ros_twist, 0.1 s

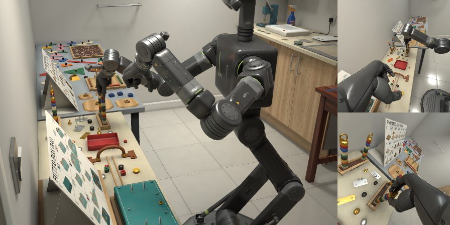R 590 -257 181, 0 0 -100, 35 -94 0, 12, tips 15 33 123, 24 60 125, 6 62 125, -10 43 56, -22 42 51. L 431 203 375, -27 -28 -92, -76 65 2, 29, tips 15 -16 124, 15 -78 125, 6 -44 74, -10 -41 66, -22 -39 59. Base. Camera 525 1438 826, -14 -90 -41, -99 15 1

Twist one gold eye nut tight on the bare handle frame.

right_twist: {linear: {x: 0.000, y: 0.000, z: 0.000}, angular: {x: -0.02, y: 0.00, z: -0.26}}
right_gripper: {position: 0.000}
right_thumb: {thumb_x: 0.000, thumb_y: 0.000, thumb_z: 0.000}
right_index: {index_x: 0.000, index_y: 0.000, index_z: 0.000}
right_middle: {middle_x: 0.000, middle_y: 0.000, middle_z: 0.000}
right_ring: {ring_x: 0.000, ring_y: 0.000, ring_z: 0.000}
right_little: {little_x: 0.000, little_y: 0.000, little_z: 0.000}
left_twist: {linear: {x: 0.002, y: 0.004, z: -0.001}, angular: {x: 0.00, y: 0.00, z: 0.00}}
left_gripper: {position: 0.030}
left_thumb: {thumb_x: 0.000, thumb_y: 0.000, thumb_z: 0.000}
left_index: {index_x: 0.000, index_y: 0.000, index_z: 0.000}
left_middle: {middle_x: 0.000, middle_y: 0.000, middle_z: 0.000}
left_ring: {ring_x: 0.000, ring_y: 0.000, ring_z: 0.000}
left_little: {little_x: 0.000, little_y: 0.000, little_z: 0.000}
cmd_vel: {linear: {x: 0.000, y: 0.000}, angular: {z: 0.00}}
